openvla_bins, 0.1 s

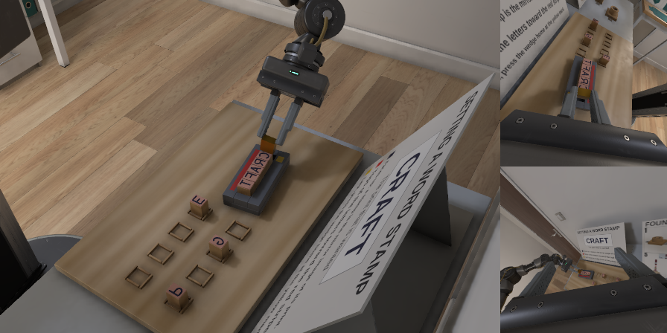R -257 -122 422, 93 10 34, 7 90 -43, 110. L 37 -54 901, -38 93 2, -90 -37 21, 23. Camera 680, -3 -71 -70

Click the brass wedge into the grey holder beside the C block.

128 128 128 128 128 128 255 128 128 129 128 128 128 0
